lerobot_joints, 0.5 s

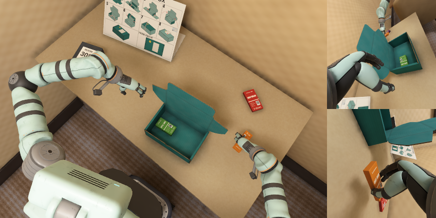R joints 59 67 -67 82 -65 34 79, 590 -265 74, 49 3 -87, 12 99 10, 30, tips 12 18 104, 18 61 105, 3 59 104. L joints 55 76 -32 120 120 -79 16, 441 201 260, 0 0 -100, -49 87 0, 53, tips 12 -6 105, 18 -72 106, 3 -73 106. Torso joints 242. Base. Camera 175 -142 1144, 30 22 -93, 57 -82 -1
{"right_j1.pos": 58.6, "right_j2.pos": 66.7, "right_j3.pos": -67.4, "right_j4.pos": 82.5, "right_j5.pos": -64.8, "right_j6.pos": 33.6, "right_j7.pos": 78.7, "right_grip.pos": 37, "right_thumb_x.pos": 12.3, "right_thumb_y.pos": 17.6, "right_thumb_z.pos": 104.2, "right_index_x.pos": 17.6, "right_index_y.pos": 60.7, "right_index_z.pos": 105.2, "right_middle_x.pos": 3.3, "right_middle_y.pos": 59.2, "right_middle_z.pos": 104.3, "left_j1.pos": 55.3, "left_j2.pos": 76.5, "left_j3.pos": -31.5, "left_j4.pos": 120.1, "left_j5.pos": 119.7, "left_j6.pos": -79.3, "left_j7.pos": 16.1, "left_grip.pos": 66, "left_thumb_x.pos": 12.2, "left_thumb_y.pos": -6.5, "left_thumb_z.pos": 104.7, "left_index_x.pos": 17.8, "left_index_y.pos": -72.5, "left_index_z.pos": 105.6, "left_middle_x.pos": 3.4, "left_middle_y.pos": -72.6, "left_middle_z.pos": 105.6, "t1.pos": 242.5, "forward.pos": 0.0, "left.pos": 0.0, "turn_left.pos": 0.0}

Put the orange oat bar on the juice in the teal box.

{"right_j1.pos": 22.1, "right_j2.pos": 75.2, "right_j3.pos": -42.2, "right_j4.pos": 120.4, "right_j5.pos": -44.7, "right_j6.pos": -3.5, "right_j7.pos": 80.6, "right_grip.pos": 19, "right_thumb_x.pos": 13.6, "right_thumb_y.pos": 34.3, "right_thumb_z.pos": 100.2, "right_index_x.pos": 16.9, "right_index_y.pos": 48.5, "right_index_z.pos": 102.2, "right_middle_x.pos": 3.3, "right_middle_y.pos": 54.9, "right_middle_z.pos": 103.0, "left_j1.pos": 55.3, "left_j2.pos": 76.4, "left_j3.pos": -31.6, "left_j4.pos": 119.8, "left_j5.pos": 119.7, "left_j6.pos": -79.4, "left_j7.pos": 16.0, "left_grip.pos": 66, "left_thumb_x.pos": 12.3, "left_thumb_y.pos": -6.6, "left_thumb_z.pos": 104.7, "left_index_x.pos": 17.8, "left_index_y.pos": -72.6, "left_index_z.pos": 105.6, "left_middle_x.pos": 3.5, "left_middle_y.pos": -72.7, "left_middle_z.pos": 105.6, "t1.pos": 242.4, "forward.pos": -0.1, "left.pos": 0.0, "turn_left.pos": 0.0}
